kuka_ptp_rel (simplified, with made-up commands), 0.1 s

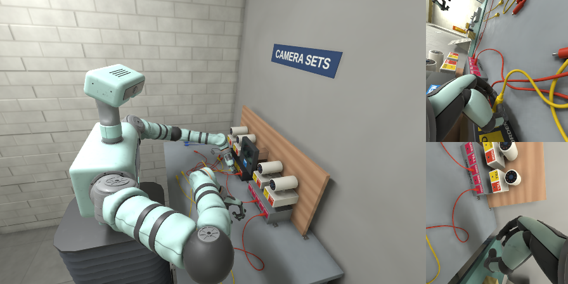R joints 87 75 -83 142 84 -113 107, 407 -245 203, 9 -48 -88, 98 18 0, 11, tips 14 22 91, 15 56 92, 6 36 62. L joints 49 47 -41 66 114 -66 -72, 592 245 33, 39 0 -92, 0 100 0, 3, tips 15 -28 90, 16 -48 91, 5 -38 52. Torso joints 297. Base. Camera 182 -668 779, 25 84 -48, 96 -26 5

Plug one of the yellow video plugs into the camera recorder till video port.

R: GRIP(11.6)
L: PTP_REL {A1 -0.03, A2 -0.06, A3 0.00, A4 -0.02, A5 -0.06, A6 0.05, A7 -0.02}
L: GRIP(0.0)
